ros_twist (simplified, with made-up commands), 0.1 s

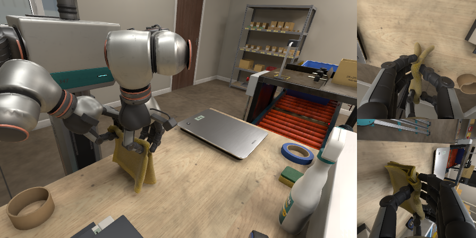R 501 -92 160, 3 73 -68, -4 68 73, 8, tips 0 -12 146, 23 12 146, 0 14 148, -23 11 147. L 606 -79 162, -11 20 -97, 6 -98 -21, 10, tips 0 13 146, 23 -7 147, 0 -14 148, -23 -9 147. Camera 912 -320 445, -56 68 -46, 74 67 8

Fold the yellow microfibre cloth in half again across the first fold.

right_twist: {linear: {x: -0.002, y: -0.014, z: 0.001}, angular: {x: 0.00, y: 0.00, z: 0.00}}
right_gripper: {position: 0.000}
right_thumb: {thumb_x: 0.000, thumb_y: 0.000, thumb_z: 0.000}
right_index: {index_x: 0.000, index_y: 0.000, index_z: 0.000}
right_middle: {middle_x: 0.000, middle_y: 0.000, middle_z: 0.000}
right_ring: {ring_x: 0.000, ring_y: 0.000, ring_z: 0.000}
left_twist: {linear: {x: -0.005, y: -0.018, z: 0.009}, angular: {x: 0.00, y: 0.00, z: 0.00}}
left_gripper: {position: 0.000}
left_thumb: {thumb_x: 0.000, thumb_y: 0.000, thumb_z: 0.000}
left_index: {index_x: 0.000, index_y: 0.000, index_z: 0.000}
left_middle: {middle_x: 0.000, middle_y: 0.000, middle_z: 0.000}
left_ring: {ring_x: 0.000, ring_y: 0.000, ring_z: 0.000}
